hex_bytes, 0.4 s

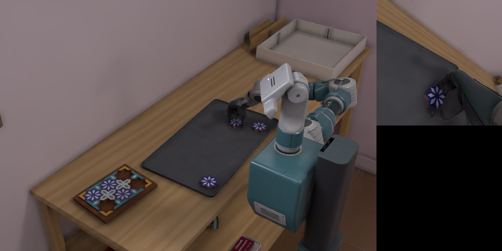R 206 1229 1780, -1 100 2, -65 -2 76, 36, tips 15 11 125, 15 81 126, 6 43 74, -10 40 66, -22 39 60. Base. Camera 2091, 0 58 82, 100 0 0

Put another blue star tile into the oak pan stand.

800800800800800800CCB80886F7F38147927F48007FF7E48017FD7E080A8087D8800800800
